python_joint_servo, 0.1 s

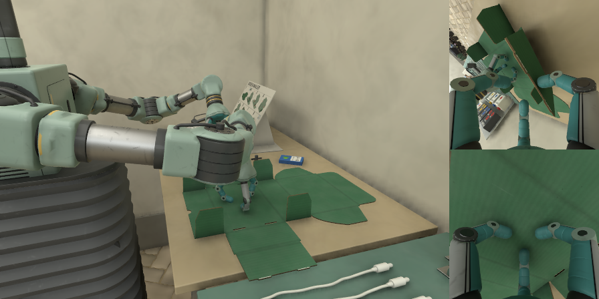R joints 79 15 -90 83 -133 104 128, 526 -36 1, 0 -1 -100, 3 100 -1, 41, tips 0 -30 131, 24 14 131, -24 14 131. L joints 60 40 -44 89 -117 108 95, 534 161 124, -1 -64 -77, 2 77 -64, 47, tips 0 32 133, 27 -16 132, -27 -16 132. Torso joints 309. Base. Camera 287 -734 441, 26 90 -34, 96 -28 -3
right.servo_j([1.383, 0.265, -1.578, 1.457, -2.319, 1.809, 2.232])
right.gripper.move(0.041)
right.move_thumb(0.000, -0.030, 0.131)
right.move_index(0.024, 0.014, 0.131)
right.move_middle(-0.024, 0.014, 0.131)
left.servo_j([1.054, 0.703, -0.764, 1.561, -2.043, 1.887, 1.662])
left.gripper.move(0.047)
left.move_thumb(0.000, 0.032, 0.133)
left.move_index(0.027, -0.016, 0.132)
left.move_middle(-0.027, -0.016, 0.132)
torso.move(0.309)
base.move(0.000, 0.000, 0.000)

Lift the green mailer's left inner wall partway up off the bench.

right.servo_j([1.372, 0.264, -1.578, 1.452, -2.319, 1.800, 2.230])
right.gripper.move(0.045)
right.move_thumb(0.000, -0.030, 0.133)
right.move_index(0.026, 0.015, 0.132)
right.move_middle(-0.026, 0.015, 0.132)
left.servo_j([1.109, 0.630, -0.774, 1.601, -2.071, 1.901, 1.779])
left.move_thumb(0.000, 0.031, 0.133)
